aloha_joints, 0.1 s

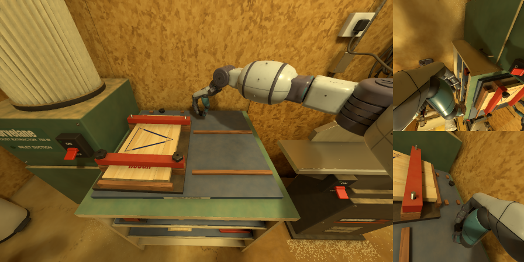R joints 125 31 -94 78 91 -49 -1, 911 -26 849, 0 0 -100, 67 74 0, 26, tips 21 33 153, 30 76 154, 5 83 154. L joints 109 139 -97 130 147 -60 83, 297 474 912, 51 -86 0, 0 0 100, 45, tips 21 -25 153, 30 -90 154, 6 -90 155. Torso joints 297. Base. Head 0 40. Camera 259 0 1256, 77 0 -64, 0 -100 0
[1.897, 2.435, -1.701, 2.275, 2.563, -1.052, 1.452, 0.38, 0.021, -0.025, 0.153, 0.030, -0.090, 0.154, 0.006, -0.090, 0.155, 2.188, 0.537, -1.640, 1.364, 1.596, -0.860, -0.017, 0.22, 0.021, 0.033, 0.153, 0.030, 0.076, 0.154, 0.005, 0.083, 0.154, 0.297, 0.000, 0.000, 0.000, -0.001, 0.699]

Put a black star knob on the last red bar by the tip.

[1.896, 2.434, -1.702, 2.275, 2.562, -1.051, 1.453, 0.38, 0.022, -0.025, 0.153, 0.030, -0.091, 0.155, 0.006, -0.091, 0.154, 2.243, 0.536, -1.617, 1.358, 1.657, -0.921, -0.058, 0.09, 0.024, 0.055, 0.147, 0.029, 0.063, 0.150, 0.006, 0.076, 0.151, 0.297, 0.000, 0.000, 0.000, -0.002, 0.699]
